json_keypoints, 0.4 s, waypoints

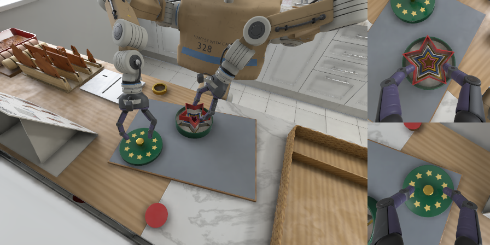R 591 -166 936, 45 18 -88, 38 -93 0, 61, tips 0 -39 146, 0 38 147. L 419 0 944, 27 -39 -88, -82 -58 0, 59, tips 0 38 146, 0 -38 146. Base. Camera 877 85 1427, -61 -19 -77, -31 95 1
{"right": {"points": [537.6, -187.9, 1041.0, 576.2, -128.7, 935.9, 606.5, -203.6, 935.9], "thumb": [0.0, -38.9, 146.0], "index": [0.0, 38.5, 146.6]}, "left": {"points": [386.2, 46.8, 1049.6, 386.5, -23.0, 944.3, 451.3, 22.6, 944.0], "thumb": [0.0, 38.2, 145.8], "index": [0.0, -37.7, 146.5]}, "base": [0.0, 0.0, 0.000]}

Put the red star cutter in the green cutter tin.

{"right": {"points": [537.5, -188.2, 1041.0, 576.2, -129.0, 935.9, 606.5, -203.9, 935.9], "thumb": [0.0, -39.0, 146.0]}, "left": {"points": [387.1, 48.5, 1021.0, 394.4, -18.4, 916.5, 446.9, 18.6, 916.3], "thumb": [0.0, 23.8, 143.0], "index": [0.0, -16.3, 141.7]}, "base": [0.0, -0.1, 0.000]}
